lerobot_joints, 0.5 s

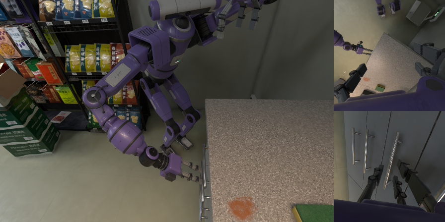R joints 30 82 -29 94 145 -21 5, 584 -338 672, 56 57 -60, 42 43 80, 35. L joints 152 43 -63 83 120 -115 84, 484 -68 1226, 0 0 -100, 0 100 0, 128. Torso joints 317. Camera 857 -634 1447, -62 41 -66, 61 79 -9
{"right_j1.pos": 30.4, "right_j2.pos": 82.0, "right_j3.pos": -29.4, "right_j4.pos": 94.1, "right_j5.pos": 144.8, "right_j6.pos": -21.4, "right_j7.pos": 4.6, "right_grip.pos": 28, "left_j1.pos": 151.6, "left_j2.pos": 43.2, "left_j3.pos": -62.7, "left_j4.pos": 83.0, "left_j5.pos": 119.6, "left_j6.pos": -115.3, "left_j7.pos": 84.3, "left_grip.pos": 100, "t1.pos": 316.6}

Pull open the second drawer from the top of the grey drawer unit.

{"right_j1.pos": 37.8, "right_j2.pos": 78.2, "right_j3.pos": -35.9, "right_j4.pos": 90.8, "right_j5.pos": 140.2, "right_j6.pos": -20.4, "right_j7.pos": 7.5, "right_grip.pos": 28, "left_j1.pos": 151.6, "left_j2.pos": 43.2, "left_j3.pos": -62.7, "left_j4.pos": 83.0, "left_j5.pos": 119.6, "left_j6.pos": -115.3, "left_j7.pos": 84.4, "left_grip.pos": 100, "t1.pos": 316.6}
